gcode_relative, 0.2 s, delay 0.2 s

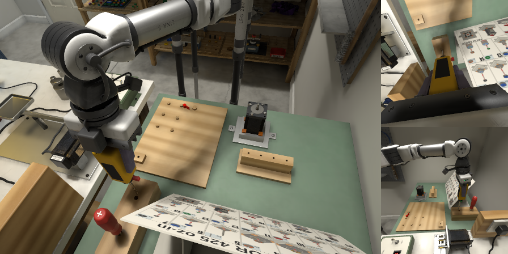R 937 31 232, 18 1 -98, -1 100 1, 42. Base. Camera 1103 255 612, -58 -23 -78, -29 96 -7

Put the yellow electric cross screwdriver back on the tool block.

G91 G1 X0.4 Y-0.3 Z-3.1 A0.0 B0.0 C0.0 S31.9
